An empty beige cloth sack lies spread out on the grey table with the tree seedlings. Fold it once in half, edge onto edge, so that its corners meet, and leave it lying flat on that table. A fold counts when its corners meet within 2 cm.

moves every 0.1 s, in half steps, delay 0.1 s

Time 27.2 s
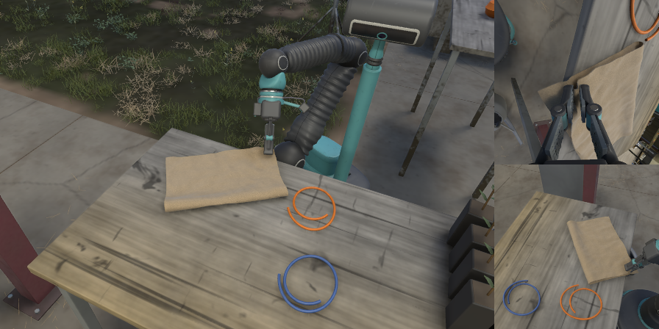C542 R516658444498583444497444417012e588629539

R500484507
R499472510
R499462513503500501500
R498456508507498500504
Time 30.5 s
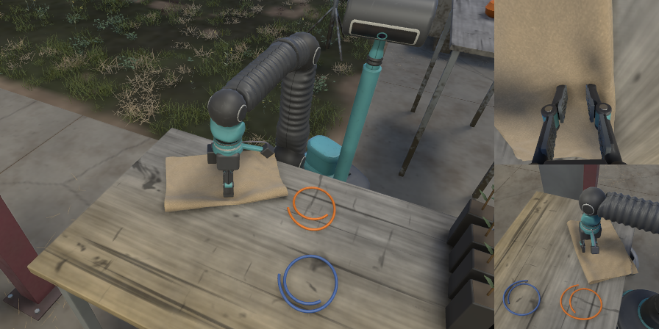C542 R489660408500600500506500400026e538608492

R482504466500500500497
R480504463
R479504461
R478506460
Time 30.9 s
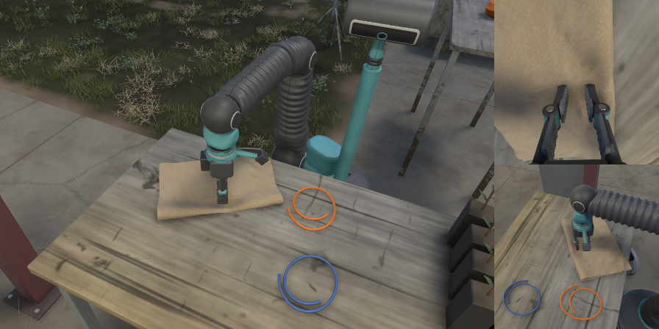C542 R486660401500600500506500400023e534608486

R478504460
R479504461
R481504465
R484504470
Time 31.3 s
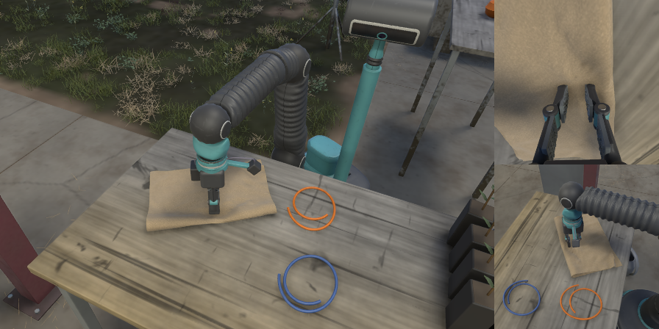C542 R481660393500600500506500400023e529610478

R489506481
hold
hold
hold
R500490500
